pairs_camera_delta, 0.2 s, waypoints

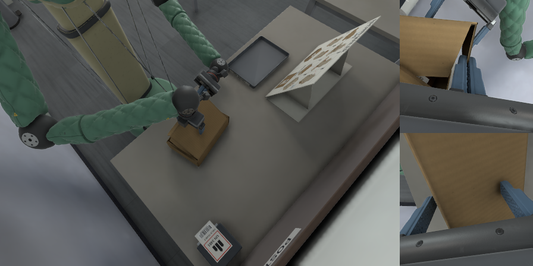R -40 -36 871, 2 32 95, 82 54 -20, 101. L -14 -149 922, -50 75 -44, -73 -63 -25, 2. Base. Camera 929, -9 -37 -93

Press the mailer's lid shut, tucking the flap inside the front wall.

R: position x=+0 y=+0 z=+0 rotation rx=-0.1 ry=+0.0 rz=+0.0 grip=-1 | L: position x=-1 y=-1 z=+0 rotation rx=-0.1 ry=+0.1 rz=+0.1 grip=-2 | base forward=+0 left=+0 turn_left=+0.0
